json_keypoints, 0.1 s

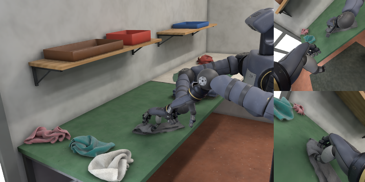R 607 7 39, 38 -19 -91, 81 -41 42, 33, tips 15 22 124, 21 71 125, 4 70 125, -12 71 121, -28 73 110. L 459 289 193, 0 0 -100, -82 58 0, 52, tips 15 -13 124, 21 -80 125, 4 -80 125, -13 -81 122, -27 -83 109. Base. Camera 548 1229 647, 9 -94 -32, -100 -7 -5
{"right": {"points": [561.9, 30.4, 148.1, 585.7, 18.0, 28.1, 628.5, -3.8, 50.6], "thumb": [15.0, 22.4, 124.2], "index": [20.8, 70.6, 125.1], "middle": [4.5, 70.4, 124.8], "ring": [-12.4, 71.4, 121.5], "little": [-27.8, 73.4, 109.5]}, "left": {"points": [459.0, 288.7, 313.1, 430.0, 309.2, 193.0, 488.5, 267.8, 193.2], "thumb": [14.7, -13.3, 124.0], "index": [21.4, -79.9, 125.0], "middle": [3.8, -80.0, 125.0], "ring": [-12.6, -81.0, 121.6], "little": [-27.1, -83.1, 109.2]}, "base": [0.0, 0.0, 0.000]}

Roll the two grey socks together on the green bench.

{"right": {"points": [561.9, 31.2, 149.0, 584.0, 18.9, 28.7, 627.2, -3.0, 50.6], "thumb": [15.3, 22.1, 124.2], "index": [20.9, 70.8, 124.8], "middle": [4.5, 70.5, 124.8], "ring": [-12.3, 71.0, 121.4], "little": [-27.7, 73.6, 109.5]}, "left": {"points": [459.2, 288.9, 312.9, 430.0, 309.5, 192.8, 488.7, 267.9, 193.0], "thumb": [14.8, -13.5, 124.0], "index": [21.3, -79.6, 125.0], "middle": [3.9, -79.2, 125.0], "ring": [-12.6, -81.1, 121.6], "little": [-27.0, -83.1, 109.2]}, "base": [0.1, 0.0, 0.000]}
